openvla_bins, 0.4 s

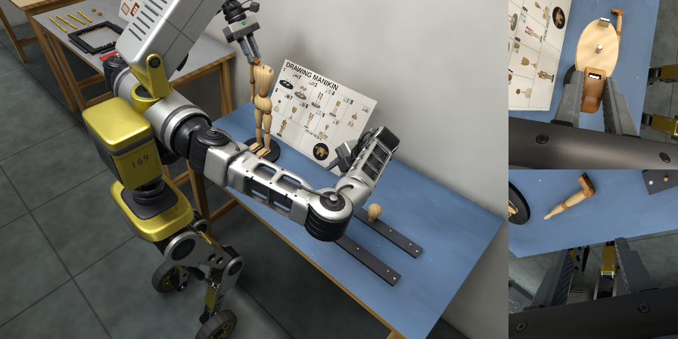R 234 20 1040, -40 42 81, 39 88 -27, 45. L -1 -373 1175, 42 86 29, -72 51 -47, 21. Base. Camera 979, -1 -70 -72

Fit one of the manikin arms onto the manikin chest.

128 128 128 128 128 128 105 128 132 132 128 128 128 0 128 128 128
